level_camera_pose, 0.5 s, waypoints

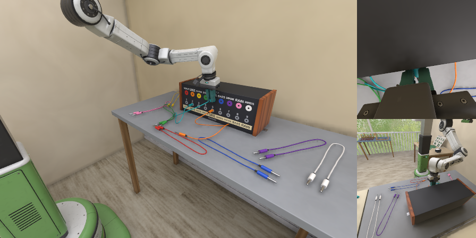R 169 305 849, 16 97 17, 71 0 -70, 13. Base. Camera 1289, -2 45 90, 100 3 0
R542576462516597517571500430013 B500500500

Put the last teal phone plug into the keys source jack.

R542576462518597518572500430030 B501500500
